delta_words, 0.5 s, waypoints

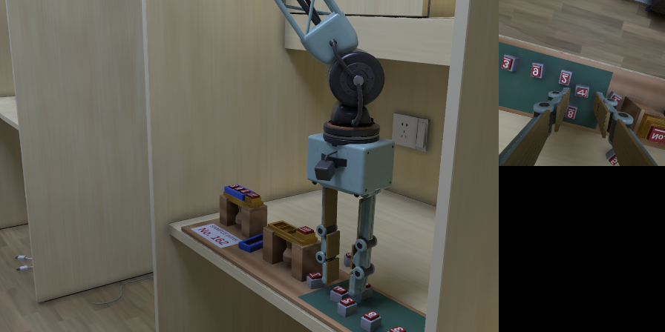R 165 451 927, 0 100 0, -66 0 75, 46. Camera 1258, 0 27 96, 100 0 0

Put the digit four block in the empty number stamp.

R down 13 near 1 tipaway 0
